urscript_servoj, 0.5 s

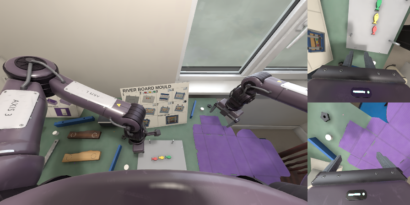R joints 100 72 -115 99 -74 1 -6, 440 -406 132, 0 0 -100, -85 -53 0, 110. L joints 96 22 -117 129 -66 -11 -73, 286 68 108, 0 0 -100, -100 -7 0, 33. Torso joints 744. Base. Head 0 52. Camera 131 -2 688, 61 0 -79, 0 -100 0
servoj([1.7510, 1.2553, -2.0150, 1.7192, -1.2911, 0.0122, -0.1087]) # right
rq_move(0) # right
servoj([1.6815, 0.3870, -2.0499, 2.2438, -1.1569, -0.1904, -1.2761]) # left
rq_move(178) # left
set_torso([0.744])
set_base([0.000, 0.000, 0.0000])
set_head([0.0006, 0.9091])

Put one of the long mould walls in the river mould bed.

servoj([1.7481, 1.2559, -2.0170, 1.7158, -1.2864, 0.0119, -0.1123]) # right
servoj([1.7741, 0.9283, -2.1867, 2.2375, -1.1364, -0.1786, -1.7963]) # left
set_torso([0.746])
set_base([0.000, 0.000, -0.0002])
